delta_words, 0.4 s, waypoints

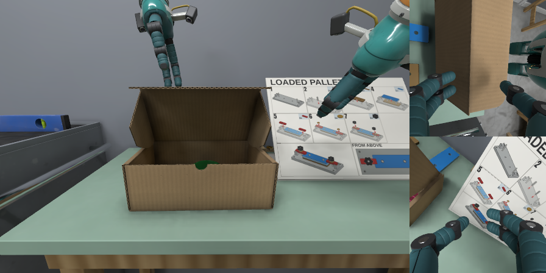R 246 17 315, 1 71 70, 78 -45 45, 26, tips 0 -22 145, 12 21 147, -12 21 147. L -71 -43 335, 21 92 -32, 1 -33 -94, 66, tips 0 42 145, 12 -41 147, -12 -41 146. Base. Head 0 14. Camera 1072, 0 25 97, 100 0 0

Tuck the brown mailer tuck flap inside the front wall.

R right 0 open 1t500500500i500500500m500500500 L right 6 down 32 near 13 tipaway 6 ccw 1 tipleft 1 close 18t500493500i500508500m500507500 B500500500 E501500
